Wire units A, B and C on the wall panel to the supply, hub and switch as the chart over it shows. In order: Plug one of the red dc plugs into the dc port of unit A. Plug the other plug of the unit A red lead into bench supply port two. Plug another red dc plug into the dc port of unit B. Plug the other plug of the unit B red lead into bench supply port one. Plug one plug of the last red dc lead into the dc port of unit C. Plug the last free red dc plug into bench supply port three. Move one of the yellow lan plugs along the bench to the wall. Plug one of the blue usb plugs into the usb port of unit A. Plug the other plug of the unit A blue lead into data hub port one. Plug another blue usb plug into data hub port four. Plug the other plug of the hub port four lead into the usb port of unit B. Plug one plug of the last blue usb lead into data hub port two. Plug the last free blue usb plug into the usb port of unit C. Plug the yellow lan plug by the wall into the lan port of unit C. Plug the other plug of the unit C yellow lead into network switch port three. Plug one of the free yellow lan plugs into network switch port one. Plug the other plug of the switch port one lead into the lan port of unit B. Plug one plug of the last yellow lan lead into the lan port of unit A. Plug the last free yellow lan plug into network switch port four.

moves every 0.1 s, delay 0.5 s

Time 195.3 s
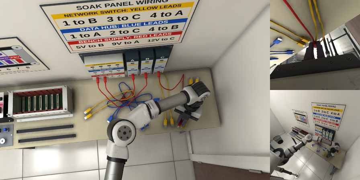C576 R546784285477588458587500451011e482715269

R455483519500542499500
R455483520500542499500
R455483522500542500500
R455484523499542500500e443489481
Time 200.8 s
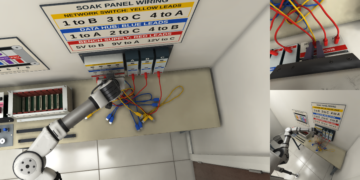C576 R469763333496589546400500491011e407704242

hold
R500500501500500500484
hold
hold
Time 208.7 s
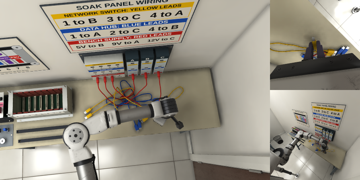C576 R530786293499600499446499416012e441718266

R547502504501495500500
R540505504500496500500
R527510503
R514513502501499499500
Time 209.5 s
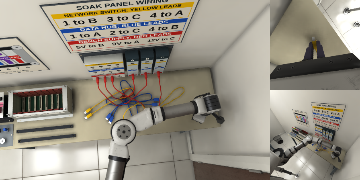C576 R570787296499600499458499409012e483721270

hold
hold
hold
R500500500500500500512
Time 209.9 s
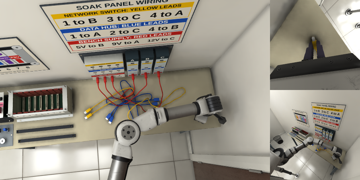C576 R573792296500600500459500409012e487723269

hold
hold
hold
hold
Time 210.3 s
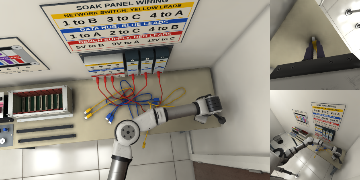C576 R572792296500600500459500409012e486724269

hold
hold
hold
hold
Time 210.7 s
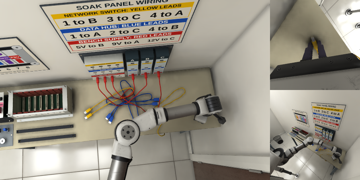C576 R572792296500600500459500409023e486724269

hold
hold
hold
hold
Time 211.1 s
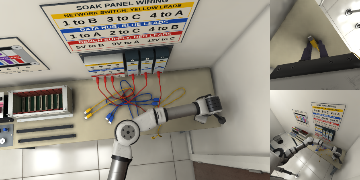C576 R572792296500600500459500409024e486724269

hold
hold
hold
hold
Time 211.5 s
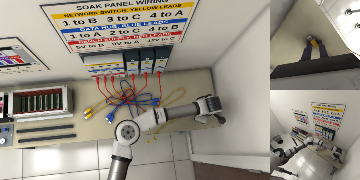C576 R572792296500600500459500409024e486724269

hold
hold
hold
hold
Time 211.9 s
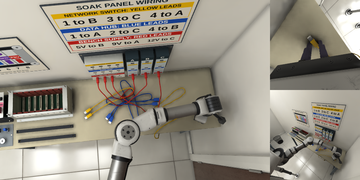C576 R572792296500600500459500409024e486724269

hold
hold
hold
hold
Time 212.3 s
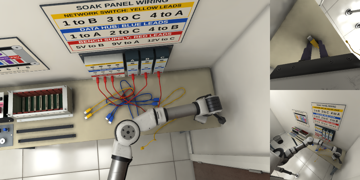C576 R572792296500600500459500409024e486724269

hold
hold
hold
hold
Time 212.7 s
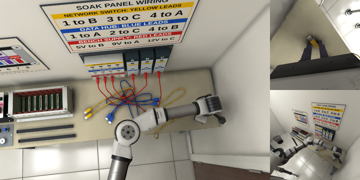C576 R572792296500600500459500409024e486724269

hold
hold
hold
hold
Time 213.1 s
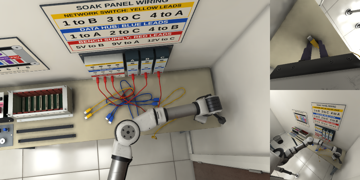C576 R572792296500600500459500409024e486724269

hold
hold
hold
hold
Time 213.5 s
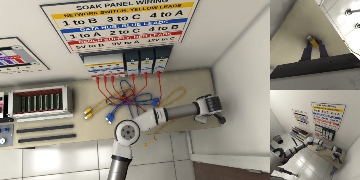C576 R572792296500600500459500409024e486724269

hold
hold
hold
hold
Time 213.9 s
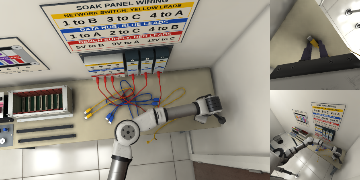C576 R572792296500600500459500409024e486724269

hold
hold
hold
hold
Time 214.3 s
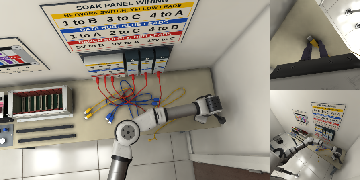C576 R572792296500600500459500409024e486724269

hold
hold
hold
hold
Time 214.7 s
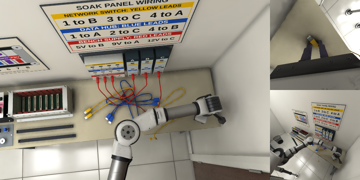C576 R572792296500600500459500409024e486724269

hold
hold
hold
hold
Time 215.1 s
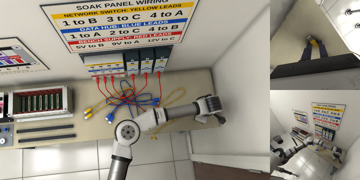C576 R572792296500600500459500409024e486724269

hold
hold
hold
hold
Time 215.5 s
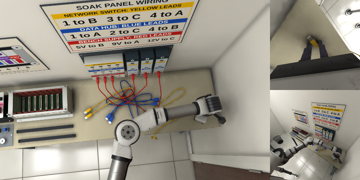C576 R572792296500600500459500409024e486724269

hold
hold
hold
hold
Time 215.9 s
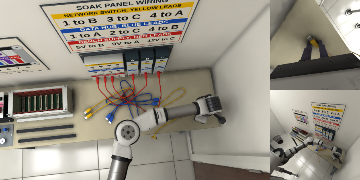C576 R572792296500600500459500409024e486724269

hold
R500503500500500500490
R500505500500500500490
R500504500500500500476
hold
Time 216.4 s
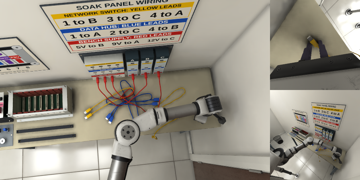C576 R572792296500600500459500409024e486724269

hold
hold
hold
hold
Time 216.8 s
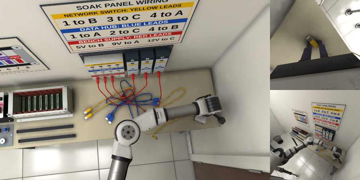C576 R572793296500600500459500409024e486724269

R500496500500499500500
R499491499
R496482497499497500500
R493474495499494499500
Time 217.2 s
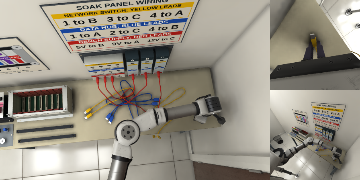C576 R572793296500600500459500409013e486724269

R489463492499490497500
R486454489498487495500
R484447486498484493500
R483444485498482492500
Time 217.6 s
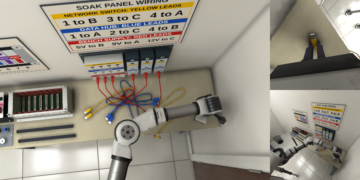C576 R572791296500600500460500408013e486723269

R483442484499481490500
R484441483499480489500
R485440482500479488500
R485439481500478487500e462477487
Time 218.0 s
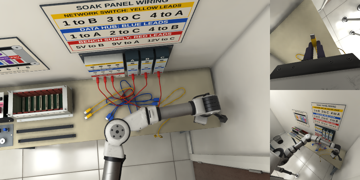C576 R567775292505600498475500403013e478716270

R486438481502478486500e463477485
R486438481503478486500e468486487
R487438482504478487500e474486487
R488440483505478487500e482492491
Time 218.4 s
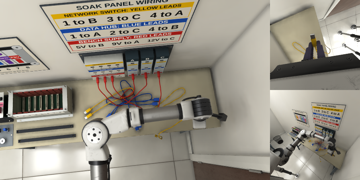C576 R560750286520598501503501400013e462705268

R491441487506479488500e492493495
R493443490507481489500e501493497
R497445495507482490500e510491499
R500446498508483491500e511483495
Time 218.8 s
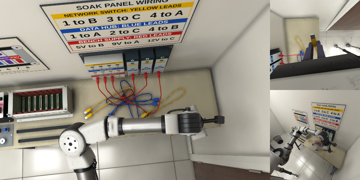C576 R554724277537592514534500406013e446695262

R501447500508484492500e515479494
R502448500509484492500e517479494
R502450501509484492500e516474490
R503452503509485494500e518475489
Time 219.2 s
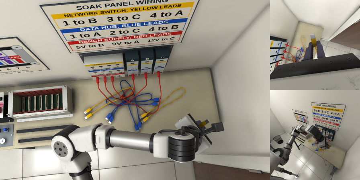C576 R550700272545582534560500420013e442692259

R504458508508488495500e521483494
R506467515506490496500e519487495
R508477524505493497500e516493498
R510485529504495498500e519503505
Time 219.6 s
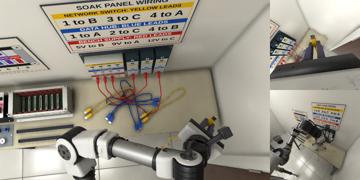C576 R551678272545572554577500436013e448685257

R511491533502497499500e519507507
R512494535501498499500e516504504
R511495536502498499500e515504504
R510495534e519509507
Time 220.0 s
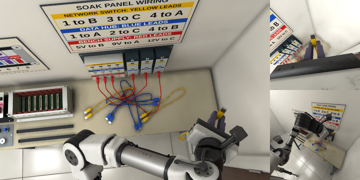C576 R553662277539563567587500450013e456676254

R510499533501498500500e518510507
R509501532501498500500e515506504
R507502531e510504502
R507503530e512509504
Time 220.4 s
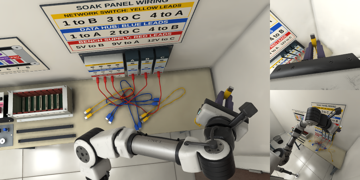C576 R558658290537561571589500454013e463677256

R507503530501499499500e517513506
R507504530e516511505
R506504530501499500500
R506503529501499500500
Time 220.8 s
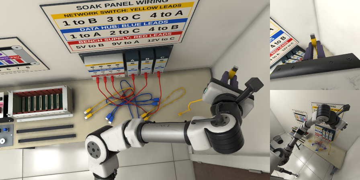C576 R562657304535559572590500456013e471680258

R506504525501499500500
R505503522
R504502516
R502501510
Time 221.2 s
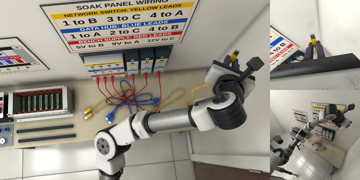C576 R565659317535559573590500457013e477684259

R501500505
hold
hold
hold
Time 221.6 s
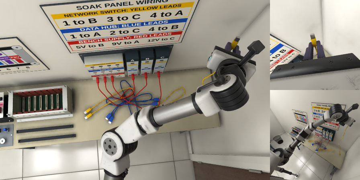C576 R567660327534558574591500458013e482685259

R500500499500499500500
hold
hold
hold
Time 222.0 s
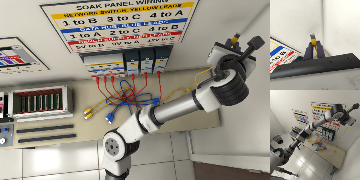C576 R567660329534558574591500458013e483685259

hold
hold
hold
hold
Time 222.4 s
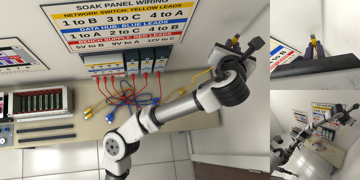C576 R567660329533558574591500459013e483684259

hold
hold
hold
hold
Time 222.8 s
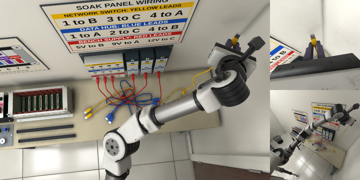C576 R567660329533558574591500459013e483684259

hold
hold
hold
hold
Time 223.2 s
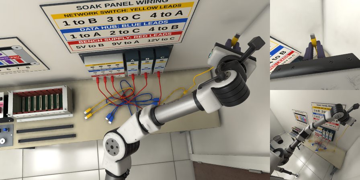C576 R567660329533558574591500459013e483684259

hold
hold
hold
hold
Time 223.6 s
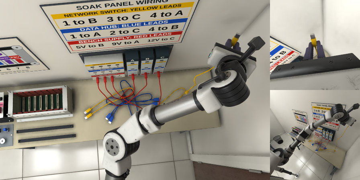C576 R567660329533558574591500459013e483684259

hold
hold
hold
hold
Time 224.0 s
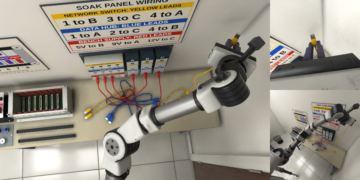C576 R567660329533558574591500459013e483684259

hold
hold
hold
hold
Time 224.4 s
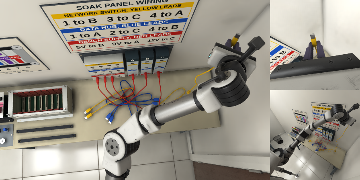C576 R567660329533558574591500459013e483684259

hold
hold
hold
hold
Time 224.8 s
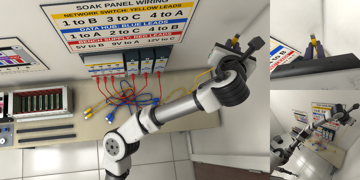C576 R567660329533558574591500459013e483684259

hold
hold
hold
hold
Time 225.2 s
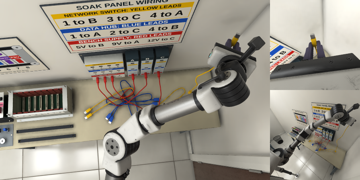C576 R567660329533558574591500459013e483684259

hold
hold
hold
R502502501
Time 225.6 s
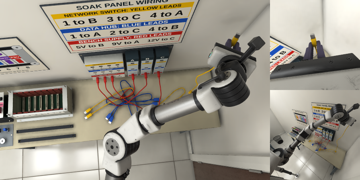C576 R567660329533558574591500459013e483684259

R506506502
R510511504
R514515506499500500500
R515518507
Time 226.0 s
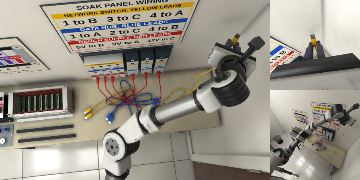C576 R567660329533558574591500459013e483684259

R515520506499500501500
R511523506499500501500
R508525505498500501500
R505528504497500501500
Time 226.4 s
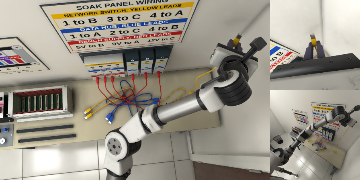C576 R570663330533558574591500459013e485685259

R504528504497501501500
R503529504497501501500
R503530503497500501500e499517507
R502534502496499502500e499519507
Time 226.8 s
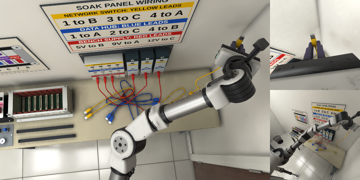C576 R576672333533560573591501459013e489689260

R501537502496499502500
R499540502495499502500
R499543500494499502500
R499545499493500503500
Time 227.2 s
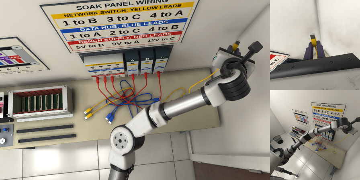C576 R578684334532563570591500458013e488694263

R499545499494500503500
R498545500494499503500
R498545500494499503500
R499544500494499502500
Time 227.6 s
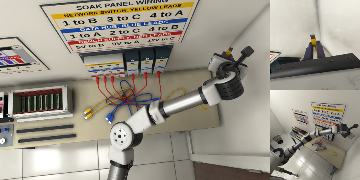C576 R578700335529569567591500459013e487702266

R499544499494499502500
R499542499494499502500e503522503
R499539500494499503500
R499530500496500502500
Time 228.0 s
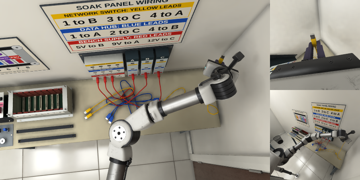C576 R577719335526575560592501460013e485710268

R499519500497500501500
R499509500
hold
hold
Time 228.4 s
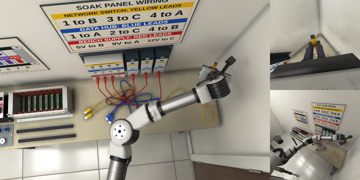C576 R577737335523581554592500461013e485719269

hold
hold
hold
hold
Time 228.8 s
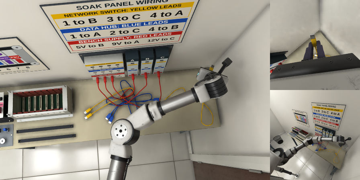C576 R576744335521583551592500462013e485723270

hold
hold
hold
hold
